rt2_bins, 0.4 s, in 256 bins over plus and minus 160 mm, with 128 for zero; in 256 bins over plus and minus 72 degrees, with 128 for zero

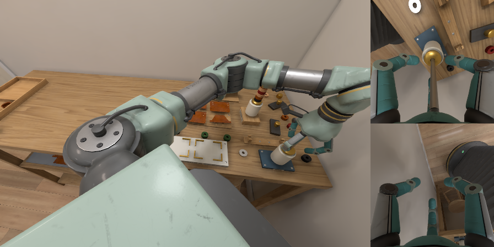R 124 -491 114, 0 0 -100, 0 100 0, 56, tips 0 -36 147, 31 18 147, -31 18 147. L 512 23 132, 0 1 -100, 71 71 1, 57, tips 0 37 139, 32 -19 139, -32 -18 139. Base. Head 52 51. Camera 70 58 545, 39 50 -77, 79 -61 0

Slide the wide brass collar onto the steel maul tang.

0 128 128 128 128 128 128 155 128 128 128 128 128 128 128 128 128 128 128 169 128 128 128 151 128 128 128 128 128 128 128 128 128 128 128 128 128 128
